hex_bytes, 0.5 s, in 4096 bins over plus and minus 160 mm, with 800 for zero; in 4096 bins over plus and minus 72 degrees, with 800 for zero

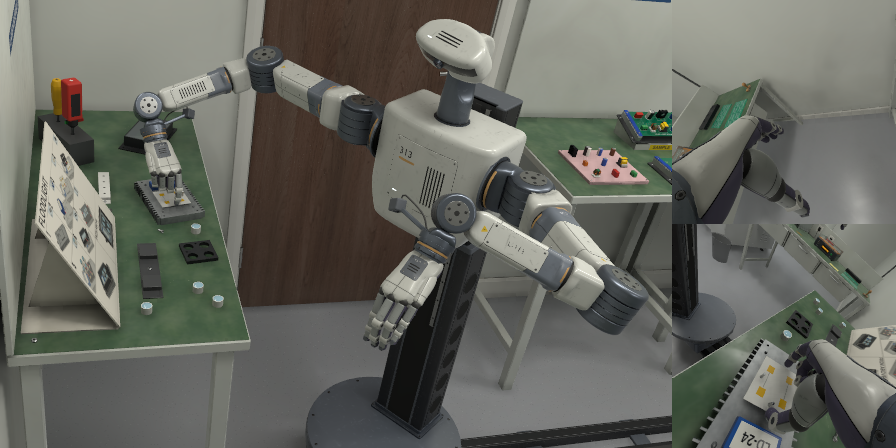R -270 1087 1786, 6 100 4, 50 1 -86, 45, tips 15 6 122, 15 89 123, 6 44 68, -10 41 60, -22 40 54. L 225 885 1109, 0 100 0, 64 0 77, 96, tips 15 12 123, 21 -106 124, 4 -106 125, -13 -107 122, -28 -104 102. Base. Camera 1130, 8 53 84, 99 -14 0

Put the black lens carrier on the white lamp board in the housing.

8138006F88008008008428008008008008008008007F483A8027DF8467F980E82B800800800800800800000800800800800800800800800800800800800800800800800800800
